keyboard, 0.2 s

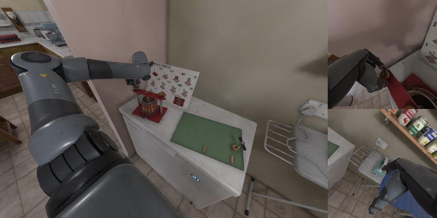R 585 229 -47, 0 100 0, 67 0 75, 96, tips 17 -13 122, 29 106 123, 6 107 125, -18 107 121. L -191 393 631, 1 100 0, 82 0 -57, 10, tips 13 -28 123, 25 -64 125, 6 -44 68, -13 -40 60. Base. Head 42 43. Camera 593, 0 69 73, 100 0 0

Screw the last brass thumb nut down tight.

L> a2 e13 x10 middle 0 0 -1 ring 0 -1 -2
